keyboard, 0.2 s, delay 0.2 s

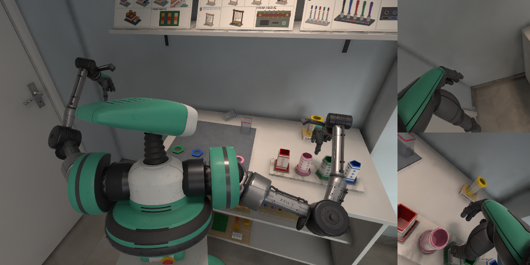R 473 632 734, 0 100 0, 32 0 95, 62, tips 15 8 124, 24 85 125, 6 85 125, -10 40 66, -21 39 59. L -489 497 1047, 0 100 0, 1 0 -100, 96, tips 15 12 123, 21 -106 124, 4 -106 125, -13 -107 122, -28 -104 102. Base. Camera 784, -3 59 81, 100 5 0

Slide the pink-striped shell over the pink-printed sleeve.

R> a38 w30
